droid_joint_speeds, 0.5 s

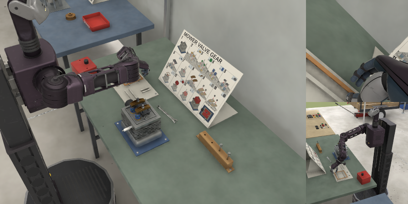R joints 81 -4 -109 69 48 -65 91, 561 123 33, 0 0 -100, 100 0 0, 18, tips 12 24 104, 20 55 105, 5 55 105, -8 34 55, -18 33 50. Torso joints 653. Base. Camera -35 -1000 1080, 37 61 -70, 86 -51 1

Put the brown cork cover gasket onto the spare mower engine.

[-0.14, 0.02, 0.14, -0.04, -0.17, -0.05, -0.07, 0.77, 0.000, 0.000, 0.000, 0.000, 0.000, 0.000, 0.000, 0.000, 0.000, 0.000, 0.000, 0.000, 0.000, 0.000, 0.000, -0.001, 0.000, 0.000, 0.000]
